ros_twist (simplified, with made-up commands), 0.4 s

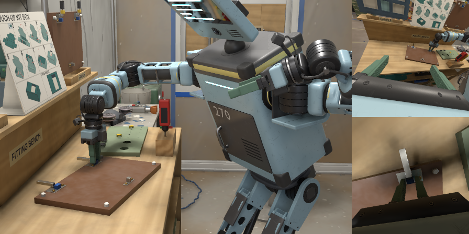R 489 -326 40, 0 1 -100, -75 -66 0, 24. L 330 332 397, 61 -69 -39, -75 -66 -1, 110. Base. Camera 1000 1214 600, -47 -85 -24, -87 49 0

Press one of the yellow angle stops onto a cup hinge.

right_twist: {linear: {x: -0.001, y: -0.001, z: 0.033}, angular: {x: 0.00, y: 0.00, z: 0.00}}
right_gripper: {position: 0.024}
left_twist: {linear: {x: 0.000, y: 0.000, z: 0.000}, angular: {x: 0.00, y: 0.00, z: 0.00}}
left_gripper: {position: 0.110}
cmd_vel: {linear: {x: 0.000, y: 0.000}, angular: {z: 0.000}}
